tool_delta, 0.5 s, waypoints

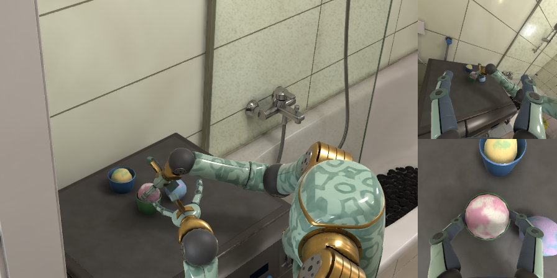R -111 1165 1440, -48 82 30, 52 0 85, 51, tips 0 -31 97, 0 30 97. L -28 885 1089, -26 7 96, 88 -39 27, 83, tips 0 50 96, 0 -49 97. Camera 1223, 2 57 82, 100 -4 0

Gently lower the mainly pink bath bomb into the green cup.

R499500503500500500485t500518497i500473493 L500500500500500500500
